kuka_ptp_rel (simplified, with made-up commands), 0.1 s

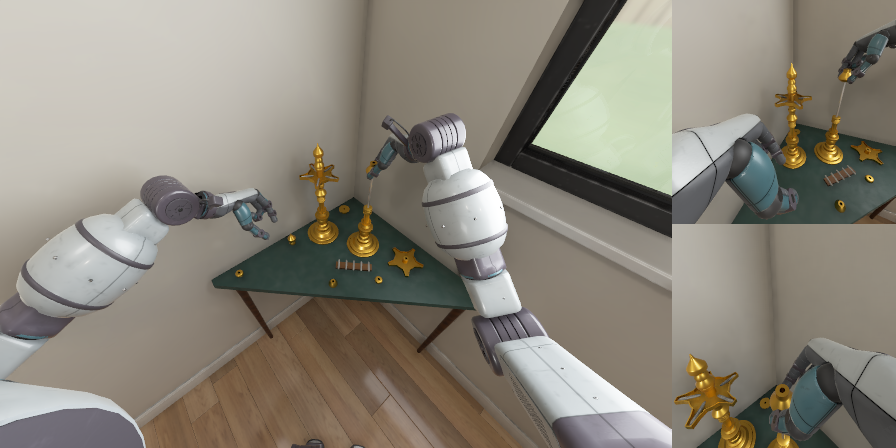R joints 47 16 -22 109 25 -87 55, 751 -49 381, 12 50 -86, 98 -22 0, 22, tips 23 28 153, 23 85 155, 9 56 79. L joints 19 56 -11 124 61 -61 40, 566 248 293, -3 -47 -88, -100 8 -1, 26, tips 22 -26 153, 22 -90 155, 9 -55 92. Torso joints 547. Base. Head 6 48. Camera 134 8 805, 67 7 -74, 10 -100 0

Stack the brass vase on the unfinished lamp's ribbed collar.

R: PTP_REL {A1 -1.38, A2 0.13, A3 -0.15, A4 -0.34, A5 -0.52, A6 1.69, A7 -0.31}
R: GRIP(6.6)
L: PTP_REL {A1 -0.13, A2 0.08, A3 0.12, A4 0.13, A5 0.00, A6 0.04, A7 0.05}
L: GRIP(26.1)
